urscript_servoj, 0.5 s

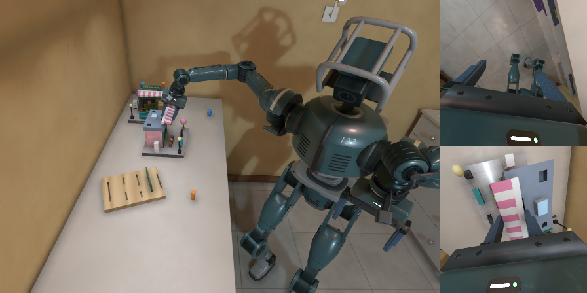R joints 79 121 -83 93 90 -70 -69, 213 -705 938, 21 -22 -95, 65 -70 30, 44. L joints -26 135 51 114 132 -87 52, 360 211 1110, 0 0 -100, 0 -100 0, 110. Torso joints 345. Base. Camera 898 208 1624, -61 -51 -60, -68 73 7
servoj([1.3736, 2.1114, -1.4498, 1.6314, 1.5680, -1.2224, -1.2073]) # right
rq_move(154) # right
servoj([-0.4575, 2.3507, 0.8913, 1.9834, 2.2998, -1.5174, 0.9078]) # left
rq_move(0) # left
set_torso([0.345])
set_base([0.000, 0.000, 0.0000])

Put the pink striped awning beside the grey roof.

servoj([1.3739, 2.1111, -1.4585, 1.6331, 1.5670, -1.2131, -1.2057]) # right
rq_move(178) # right
